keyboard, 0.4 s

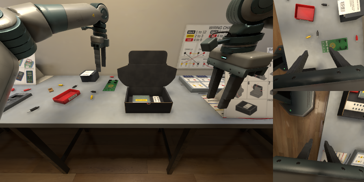R 287 202 260, 15 99 0, 1 0 100, 46. L -218 173 556, -16 99 0, 0 0 100, 84. Base. Head 0 32. Camera 362, 0 53 85, 100 0 0

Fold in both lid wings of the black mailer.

B -44 -59 0.0
